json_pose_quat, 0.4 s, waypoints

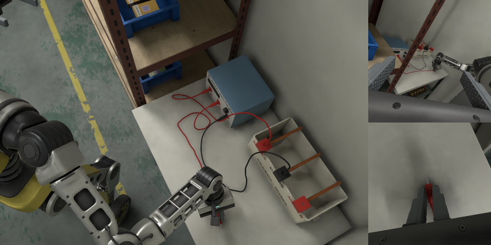R 121 -652 17, -29 -37 -88, -69 72 -7, 11. L 330 85 395, 8 -99 -7, -94 -9 32, 110. Base. Camera 5 -599 1027, 34 18 -92, 45 -89 -1
{"right": {"position": [0.121, -0.652, 0.017], "rotation": [0.209, 0.355, -0.903, 0.121], "gripper": 0.011}, "left": {"position": [0.330, 0.085, 0.395], "rotation": [0.538, 0.610, -0.404, 0.419], "gripper": 0.110}, "base": [0.000, 0.000, 0.000]}

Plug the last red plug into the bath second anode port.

{"right": {"position": [0.124, -0.652, 0.029], "rotation": [0.199, 0.350, -0.907, 0.121], "gripper": 0.000}}
